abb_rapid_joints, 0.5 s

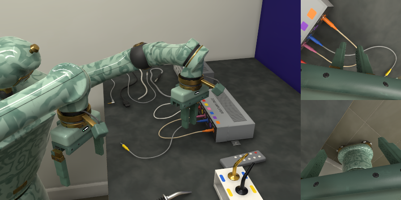R joints 152 20 -91 92 -101 122 -148, 554 -59 102, 0 0 -100, 0 -100 0, 110. L joints 142 36 -92 71 154 -135 67, 683 263 72, 0 0 -100, -34 -94 0, 22. Torso joints 19. Camera 975 -460 574, -44 76 -48, 87 49 -3
T_ROB_R: MoveAbsJ [152.2,20.5,-91.2,92.5,-101.0,122.1,-147.8], vmax, fine, tool0;
T_ROB_R: g_MoveTo 110.0;
T_ROB_L: MoveAbsJ [142.4,36.4,-92.3,71.2,154.4,-134.9,66.6], vmax, fine, tool0;
T_ROB_L: g_MoveTo 22.4;
Set_torso [19.2];

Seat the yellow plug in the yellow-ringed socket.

T_ROB_R: MoveAbsJ [152.1,20.5,-91.2,92.5,-101.1,122.0,-147.8], vmax, fine, tool0;
T_ROB_L: MoveAbsJ [139.2,39.0,-84.9,86.3,158.4,-139.3,26.7], vmax, fine, tool0;
